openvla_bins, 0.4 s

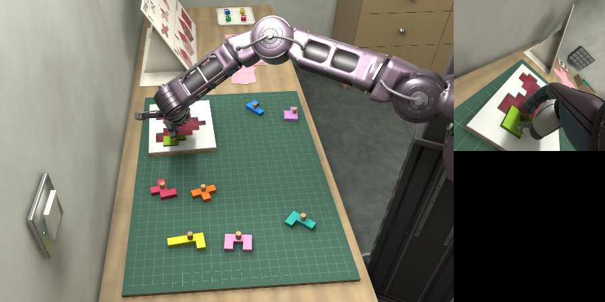R -144 -49 1166, -1 73 68, -4 -68 73, 22, tips 13 21 105, 21 56 105, 6 56 106, -8 35 53, -18 34 48. Base. Camera 788, -1 -74 -67

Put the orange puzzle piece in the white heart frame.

128 114 115 125 129 127 71 128 129 128 128 127 128 128 128 128 128 128 129 128 128 129 128 128 128
